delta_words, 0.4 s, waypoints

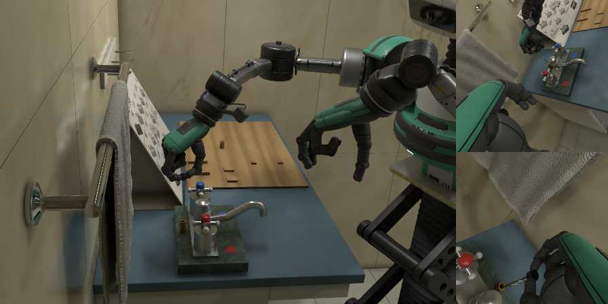R -74 508 1015, 0 100 1, -85 1 -52, 4, tips 18 33 106, 18 59 109, 7 45 62, -10 43 56, -22 41 51. L 194 349 775, 0 100 0, 83 0 -56, 69, tips 15 -4 125, 24 -89 126, 6 -89 126, -10 -40 66, -21 -39 60. Base. Camera 669, 2 39 92, 100 -5 0

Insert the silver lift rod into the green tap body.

R right 1 down 17 near 2 tipnear 1 close 4t501506498i502490494m500500500r500499500l501499501 L down 1 close 1t500500500i500500500m500500500r500500500l500500500 B500500500
